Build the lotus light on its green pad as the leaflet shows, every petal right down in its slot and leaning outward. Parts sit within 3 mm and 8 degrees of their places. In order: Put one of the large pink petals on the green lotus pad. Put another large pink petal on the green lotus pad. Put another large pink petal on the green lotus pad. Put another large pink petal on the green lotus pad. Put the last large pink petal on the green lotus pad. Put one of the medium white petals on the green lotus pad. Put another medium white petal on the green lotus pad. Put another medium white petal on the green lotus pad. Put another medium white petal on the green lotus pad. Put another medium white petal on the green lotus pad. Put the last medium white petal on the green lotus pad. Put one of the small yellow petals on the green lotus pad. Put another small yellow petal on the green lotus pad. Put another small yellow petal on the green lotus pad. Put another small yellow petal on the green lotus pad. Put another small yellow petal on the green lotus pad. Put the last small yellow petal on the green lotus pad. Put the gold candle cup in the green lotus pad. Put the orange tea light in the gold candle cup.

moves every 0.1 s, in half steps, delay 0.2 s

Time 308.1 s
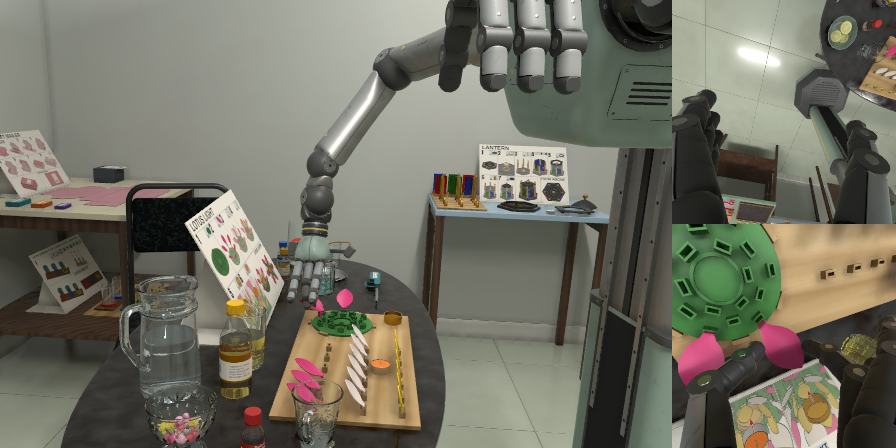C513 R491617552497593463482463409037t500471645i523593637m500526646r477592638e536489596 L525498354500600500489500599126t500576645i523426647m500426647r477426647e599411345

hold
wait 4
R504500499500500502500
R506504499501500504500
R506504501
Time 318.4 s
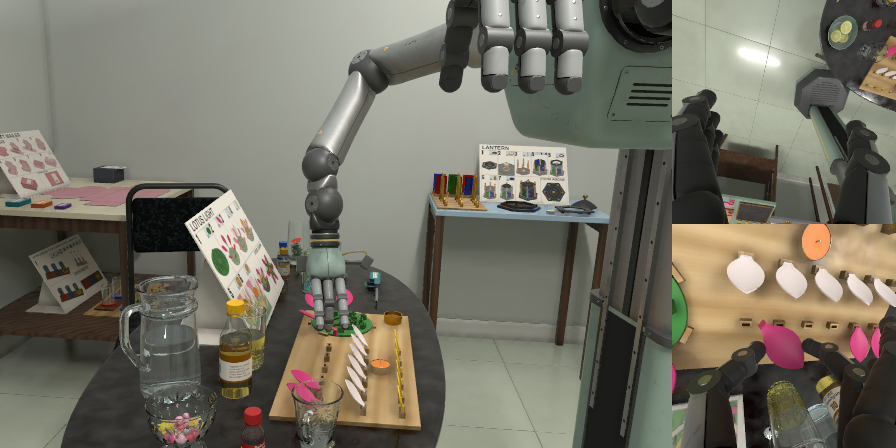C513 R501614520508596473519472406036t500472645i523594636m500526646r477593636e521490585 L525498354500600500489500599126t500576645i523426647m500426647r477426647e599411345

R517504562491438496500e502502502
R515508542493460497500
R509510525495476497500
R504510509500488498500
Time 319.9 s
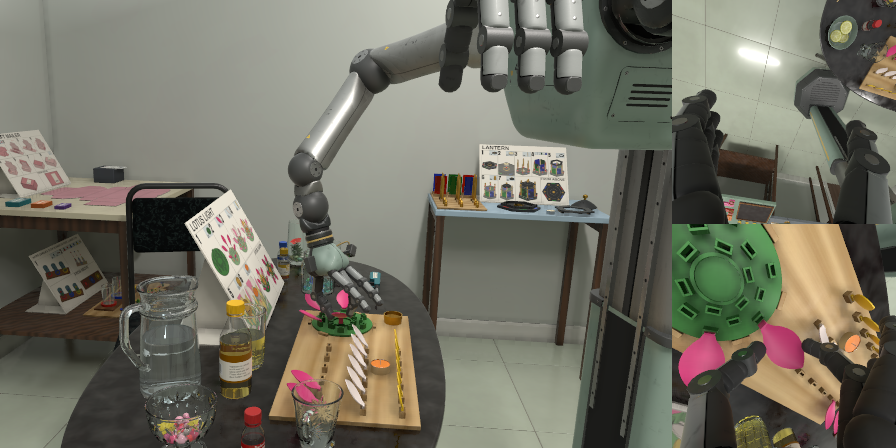C513 R507617540530593479571463440036t500472645i523593636m500526646r477593636e522491585 L525498354500600500489500599126t500576645i523426647m500426647r477426647e599411345

R503504503496502501500
R503506505494504499500
R505506505494502499500
R502506502
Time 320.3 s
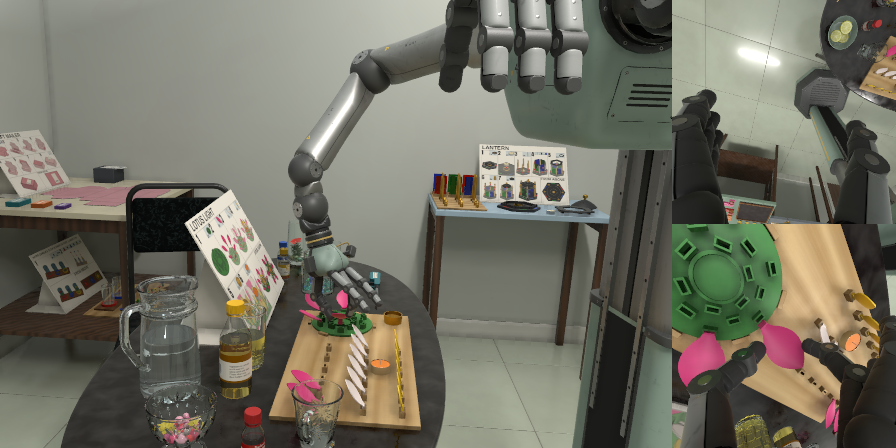C513 R507618540530593477570462440036t500472645i523593636m500526646r477593636e522491585 L525498354500600500489500599126t500576645i523426647m500426647r477426647e599411345

R502506500500500500500
R502504498
R502504500
R502504500
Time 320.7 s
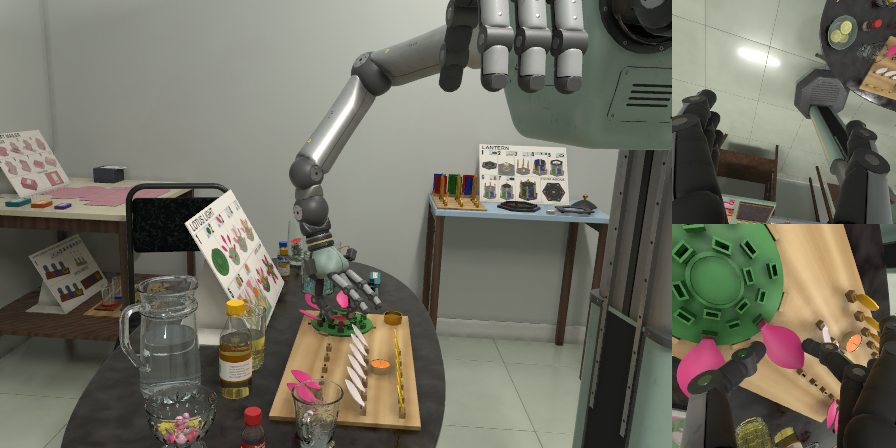C513 R507620540530592475570461440036t500472645i523593636m500526646r477593636e523492585 L525498355500600500489500599126t500576645i523426647m500426647r477426647e599411345

hold
hold
hold
R502504502
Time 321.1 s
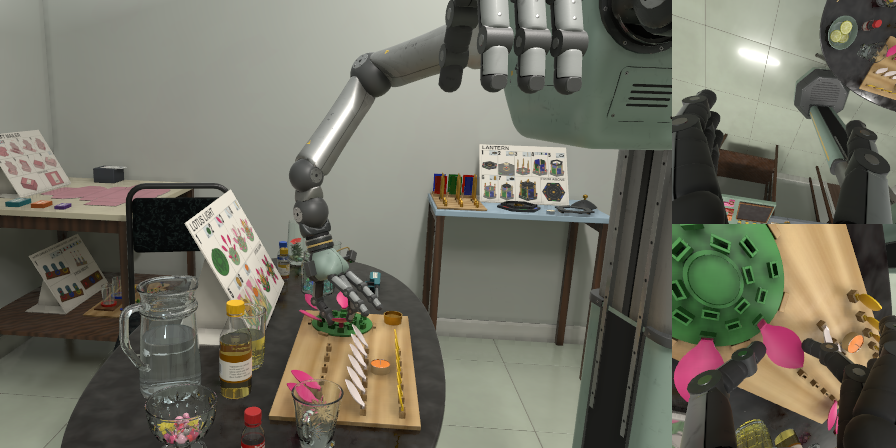C513 R507620540530592475570461440036t500472645i523593636m500526646r477593636e522493585 L525498354500600500489500599126t500576645i523426647m500426647r477426647e599411345

R502508502
R502508502
R502508502
hold
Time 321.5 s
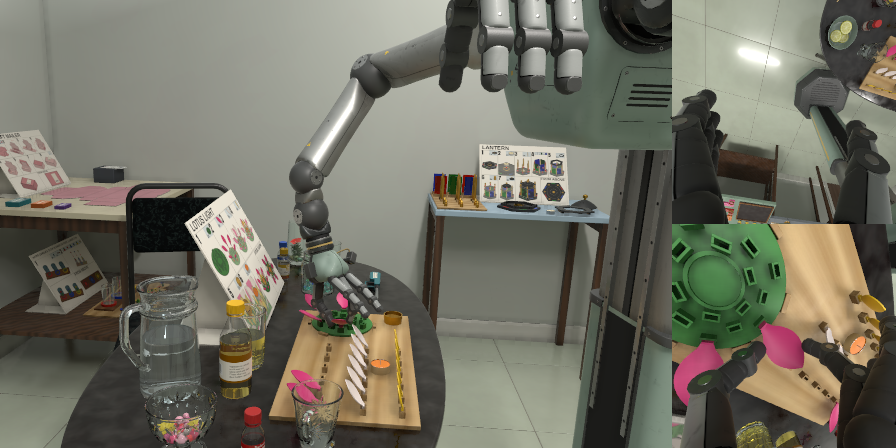C513 R507622540530592475570461440036t500472645i523593636m500526646r477593636e522493585 L525498354500600500489500599126t500576645i523426647m500426647r477426647e599411345

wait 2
Rt500501500m500498500
Rt500501500m500500501
Rt500499500m500501500
Rt500499500
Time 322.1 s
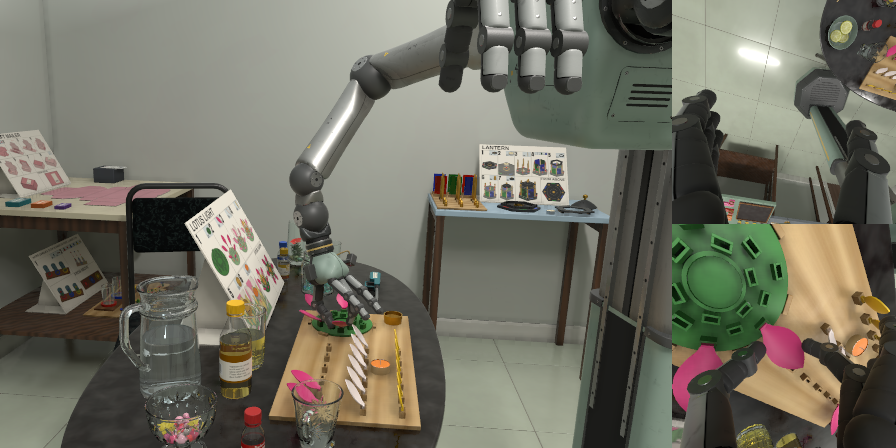C513 R507623540530592475570461440036t500472645i523593636m500526646r477593636e522494584 L525498354500600500489500599126t500576645i523426647m500426647r477426647e599411345

Rt500498500m500501499
Rt500498500m500501500
Rt500495500i500501500m500505500
Ri500505497r500505497
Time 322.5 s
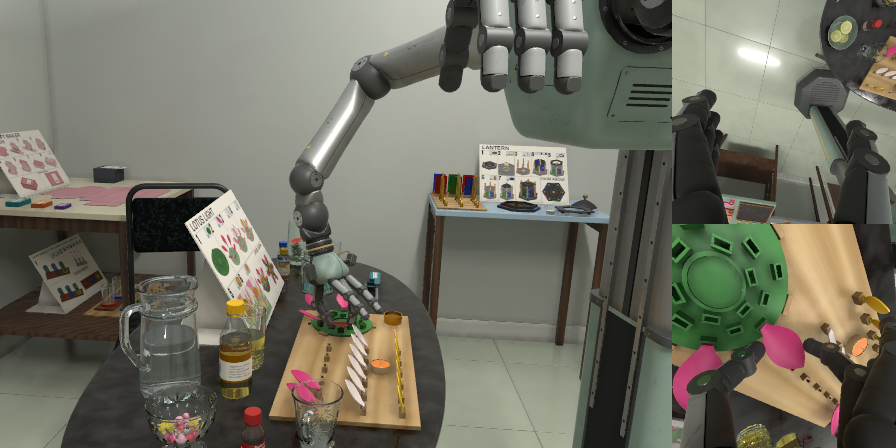C513 R507623540530592475570461440039t500471645i523593636m500528647r477593636e522494584 L525498354500600500489500599126t500576645i523426647m500426647r477426647e599411345

Ri500506495r500507495
Ri500506495r500507495
Rr500504496
hold
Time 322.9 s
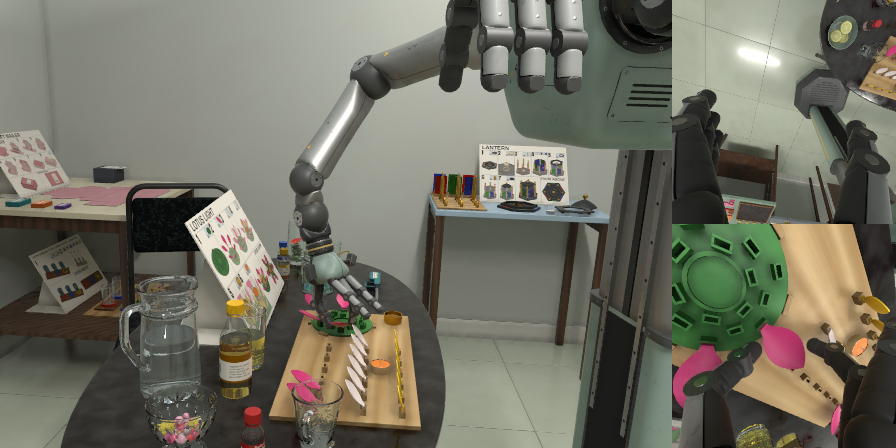C513 R507623540530592475570461440047t500467645i523598634m500532647r477598633e522494584 L525498354500600500489500599126t500576645i523426647m500426647r477426647e599411345

R502494500i500503497r500502498
R502486500i500502498
R501476494500504500500
R499464484502512502500i500503497
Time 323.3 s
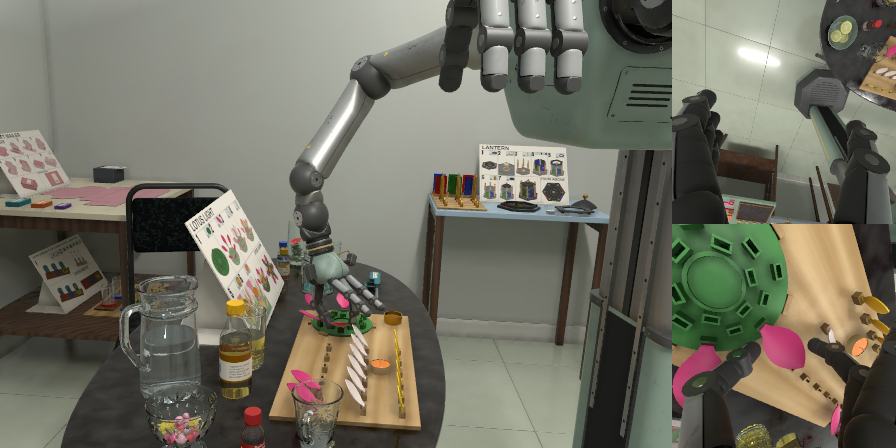C513 R507622540530592475570461440048t500467645i523601631m500532647r477601630e522494584 L525498354500600500489500599126t500576645i523426647m500426647r477426647e599411345

R493460467507526503500
R488462441509544502500
R483474418511562502500
R478486398511576504500e488516484
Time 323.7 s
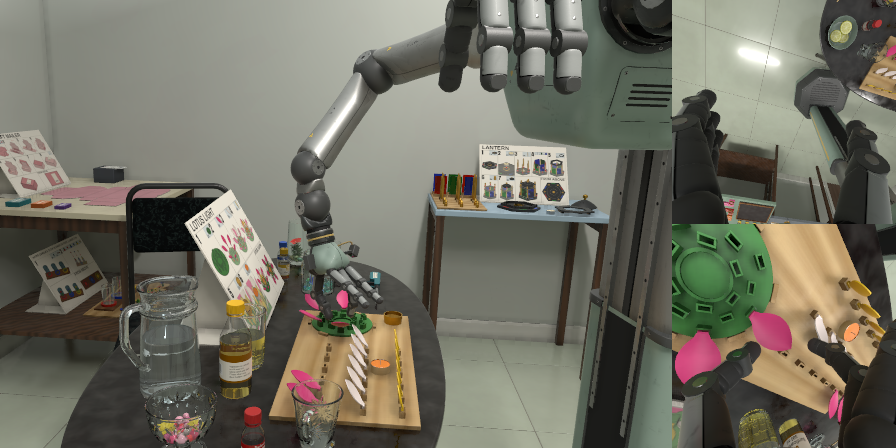C513 R506615536526593474564463432048t500466645i523600631m500532647r477602629e524491587 L525498355500600500489500599126t500576645i523426647m500426647r477426647e599411345

R474494387509584504500e480526472
R474498385505588503500e478534466
R476498385499590504500e479542459
R476498387495588503500e480546453
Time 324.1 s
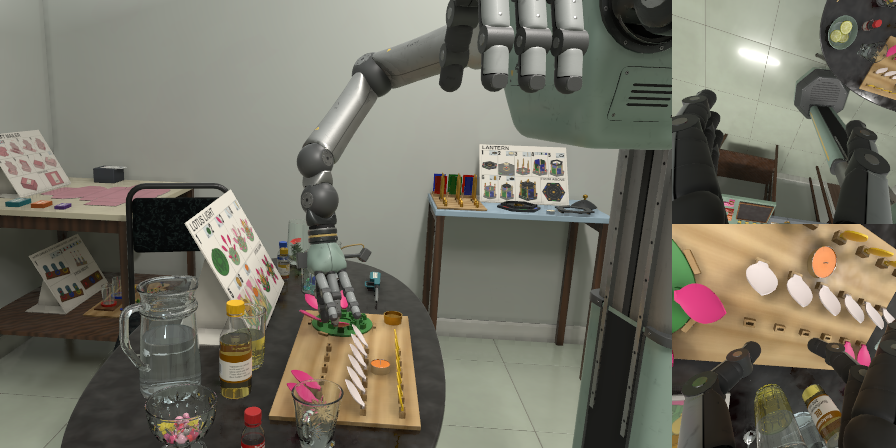C513 R501612516510596472520471406048t500466645i523600631m500532647r477602629e522494585 L525498354500600500489500599126t500576645i523426647m500426647r477426647e599411345

R478502394491582504500e481550449
R481508410490570502500e485548450
R485514432490554502500e491542457
R489516457492534502500
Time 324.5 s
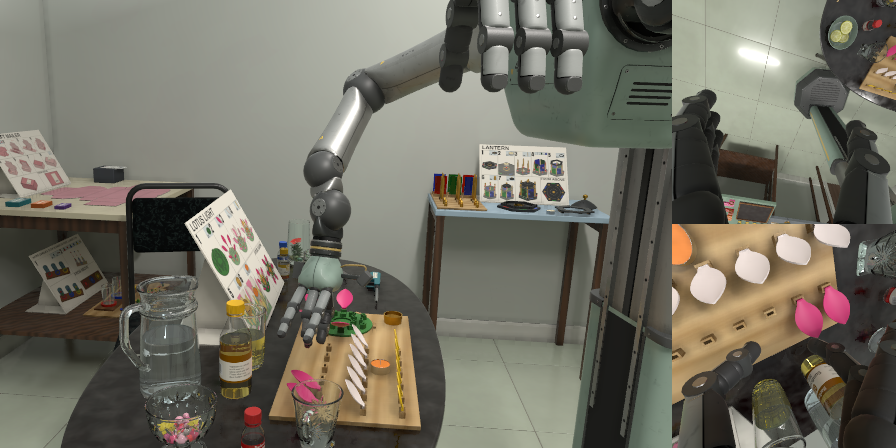C513 R494612491489595471460469414048t500466645i523600631m500532647r477602629e518503575 L525498354500600500489500599126t500576645i523426647m500426647r477426647e599411345

R496518480496516501500
R501512496498506502500
R502506502
R503502503
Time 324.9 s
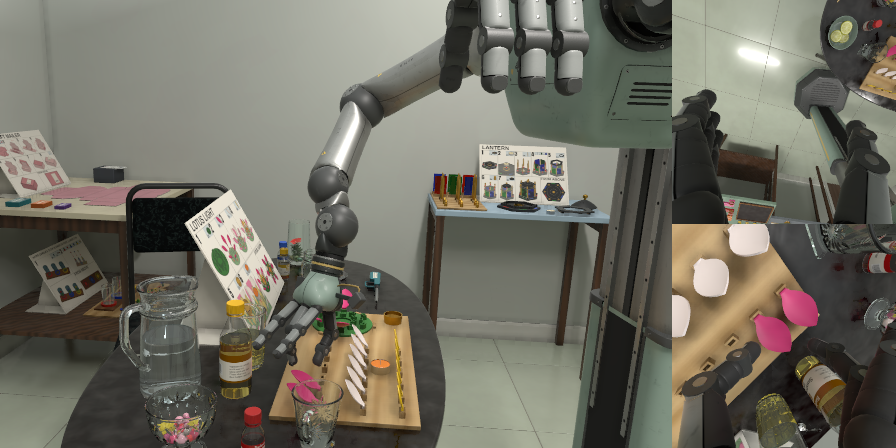C513 R492616480481594471438465430048t500466645i523600631m500532647r477602629e517510567 L525498354500600500489500599126t500576645i523426647m500426647r477426647e599411345

hold
hold
hold
hold
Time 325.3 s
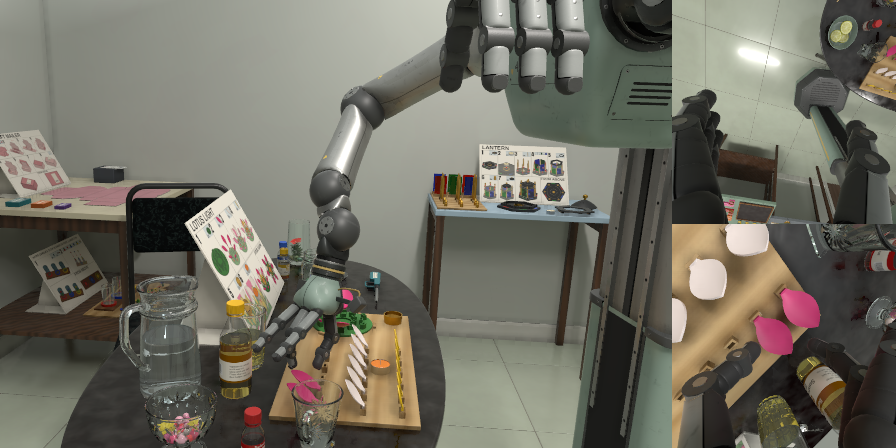C513 R492617480480593471437464431048t500466645i523600631m500532647r477602629e517511567 L525498354500600500489500599126t500576645i523426647m500426647r477426647e599411345

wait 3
R502514502
R502526502500498500500
R504528501
R502522502
R502516502
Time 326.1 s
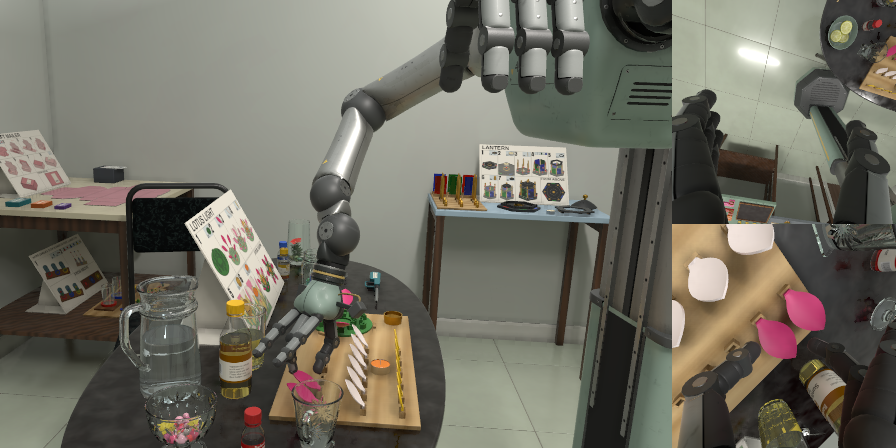C513 R492620480480593471438465430048t500466645i523600631m500532647r477602629e517513567 L525498354500600500489500599126t500576645i523426647m500426647r477426647e599411345

R502510500
hold
hold
hold
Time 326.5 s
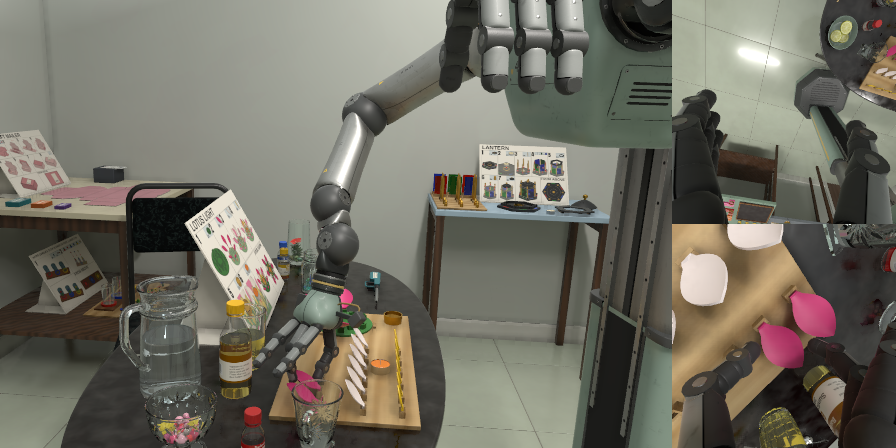C513 R492624480480593470438465430048t500466645i523600631m500532647r477602629e518515565 L525498354500600500489500599126t500576645i523426647m500426647r477426647e599411345

R499498504t500503500i500502498m500496500
Rt500505500m500495500
Rm500495500
Rt500505500m500495500
Rt500505500i500503497m500495500
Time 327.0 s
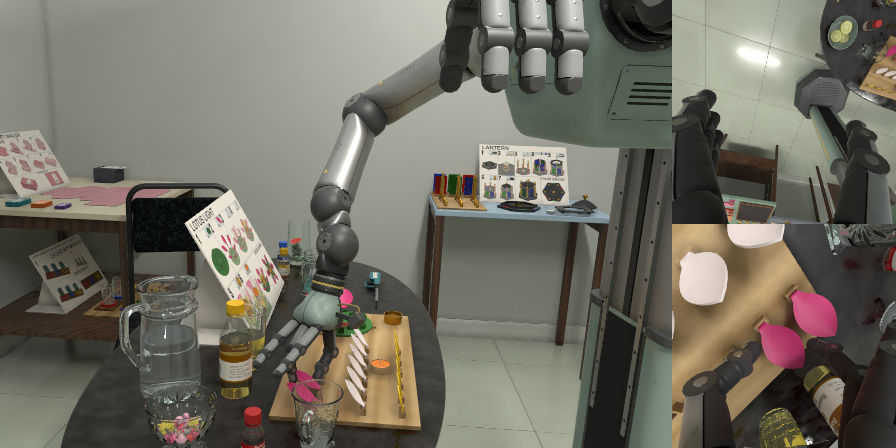C513 R492624480480593470438465430044t500468645i523600632m500530647r477602629e518515566 L525498354500600500489500599126t500576645i523426647m500426647r477426647e599411345

Rt500501500m500498500
Rt500502499i500501499m500496498r500497503
Ri500500499r500494505
Rt500504499i500499500m500495499
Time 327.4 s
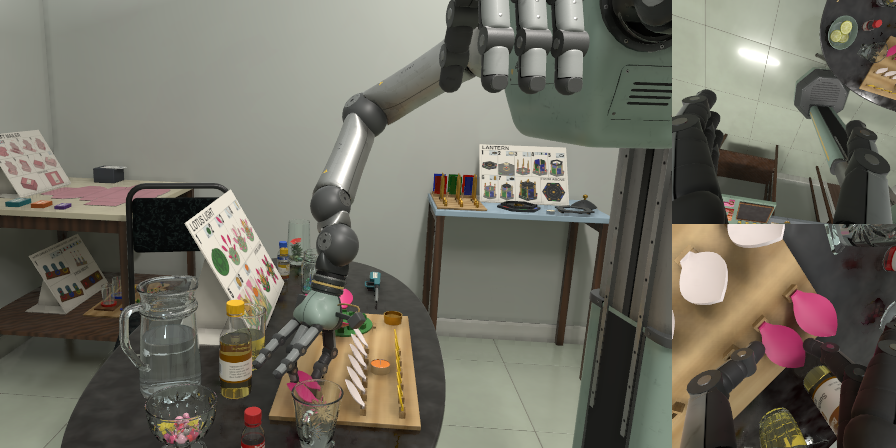C513 R492624480480593471438465430039t500471645i523599632m500527647r477602629e518515566 L525498354500600500489500599126t500576645i523426647m500426647r477426647e599411345

R500496502r500497503
R500492502i500501499r500496503
R500486502
R502482500
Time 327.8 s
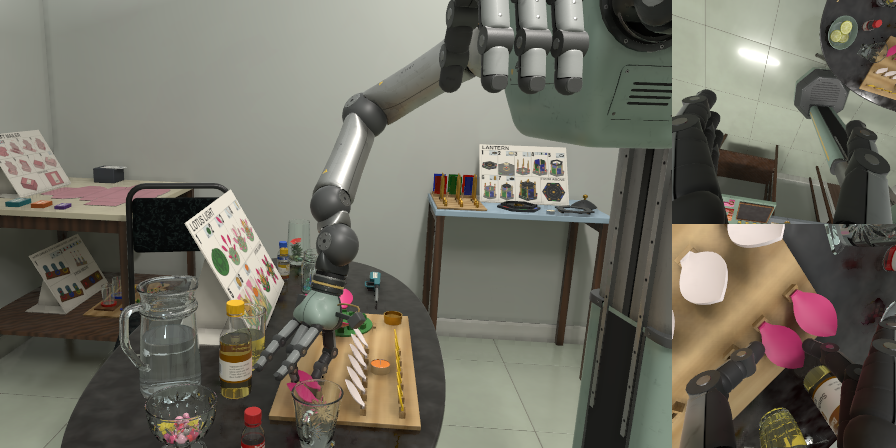C513 R492624480480593471438465430038t500471645i523595636m500526646r477597634e518515566 L525498354500600500489500599126t500576645i523426647m500426647r477426647e599411345

R502482500
R502480502
R506470507502492500500e491478508
R510460516506484501500e488468511
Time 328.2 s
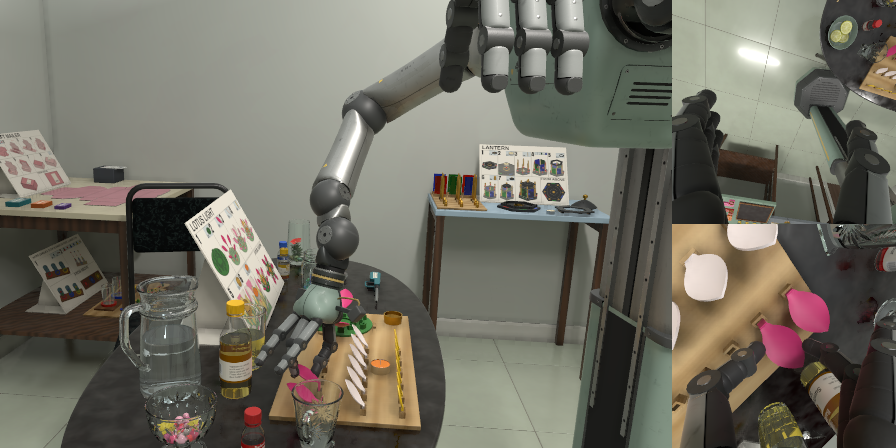C513 R492621480480593471438464430037t500472645i523594637m500526647r477594636e518513567 L525498354500600500489500599126t500576645i523426647m500426647r477426647e599411345

R515454532513468501500e490462519
R524454544517452503500e490454522
R529466557519438502500e492452522
R535480566521426502500e494454520
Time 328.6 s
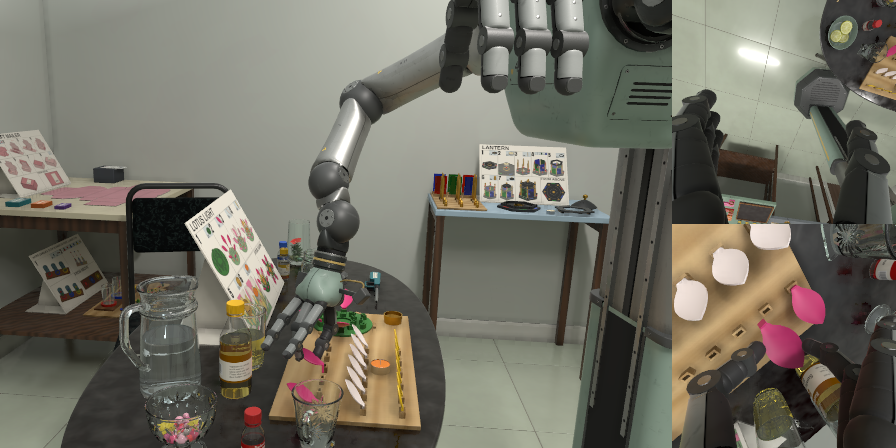C513 R493613484483595473448468421037t500472645i523594637m500526647r477594636e516507570 L525498354500600500489500599126t500576645i523426647m500426647r477426647e599411345

R535492570520422500500
R535496570520422498500
R535498570517422494500
R535500570513420493500
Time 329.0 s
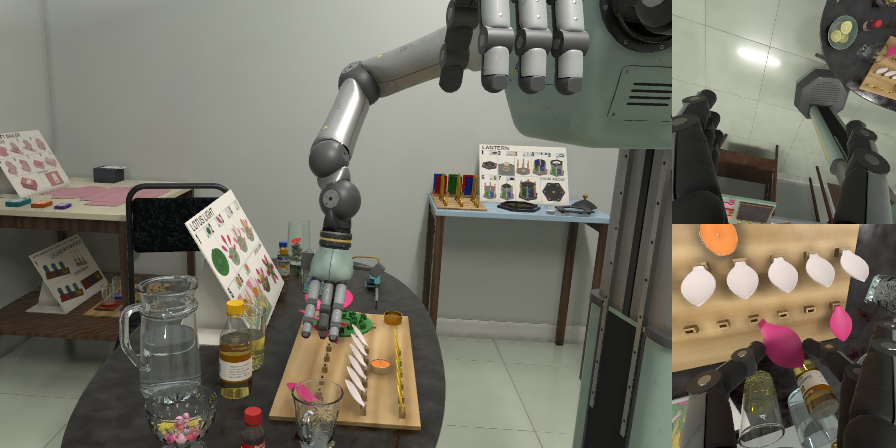C513 R500608498494598480497480402037t500472645i523594637m500526647r477594636e516497575 L525498354500600500489500599126t500576645i523426647m500426647r477426647e599411345

R535500568510420492500e500474510
R535500570508420490500e497474505
R535500570506420489500
R535500570503420487500
